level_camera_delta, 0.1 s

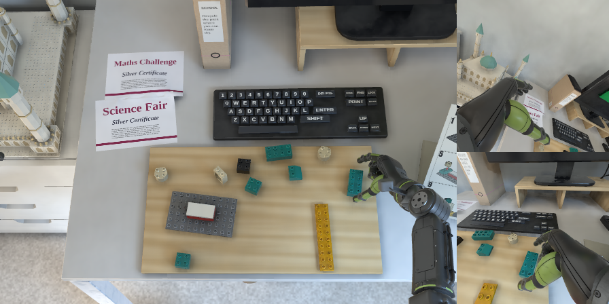R 245 1338 525, -59 80 10, 18 1 98, 57, tips 15 -3 125, 15 96 125, 7 44 74, -10 40 66, -21 39 59. L -499 1003 502, 84 39 38, 43 -6 -90, 96, tips 15 12 123, 21 -106 124, 4 -106 125, -13 -107 122, -28 -104 102. Base. Camera 1395, -4 91 41, 100 5 0

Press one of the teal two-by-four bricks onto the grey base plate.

R499504501500500500496t500503500i500495500m500500500r500500500l500500500 L500500500500500500500 B500500500
